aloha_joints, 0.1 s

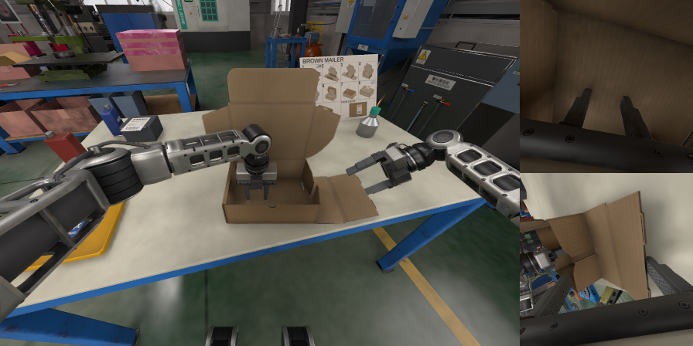R joints 47 54 -42 68 114 -88 3, 485 -298 73, 1 77 -64, 0 -64 -77, 110. L joints 74 10 -86 73 75 -87 63, 483 9 15, 1 0 -100, 1 -100 0, 45. Torso joints 336. Base. Head 0 43. Camera 121 0 449, 73 0 -68, 0 -100 0
[1.297, 0.180, -1.503, 1.281, 1.305, -1.510, 1.107, 0.41, 0.825, 0.943, -0.725, 1.182, 1.989, -1.537, 0.051, 1.00, 0.336, 0.000, 0.000, 0.000, -0.001, 0.749]

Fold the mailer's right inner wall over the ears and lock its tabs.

[1.276, 0.174, -1.516, 1.260, 1.293, -1.485, 1.097, 0.42, 0.803, 0.908, -0.698, 1.081, 2.112, -1.574, -0.029, 1.00, 0.336, 0.000, 0.000, 0.000, 0.001, 0.748]
